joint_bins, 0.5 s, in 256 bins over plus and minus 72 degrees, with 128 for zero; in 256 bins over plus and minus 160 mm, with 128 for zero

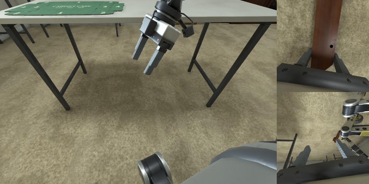R joints 134 57 -124 110 -46 67 131, 399 -171 693, 0 48 -88, -100 0 0, 80. L joints -1 26 -49 8 -27 7 -39, 86 495 28, 10 22 -97, 90 -45 0, 62. Torso joints 17. Base. Head -24 46. Camera 114 -33 891, 64 -28 -72, -41 -91 0

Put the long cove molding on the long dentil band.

128 128 128 128 128 128 128 186 128 128 129 128 128 128 127 115 128 128 128 146 128 128
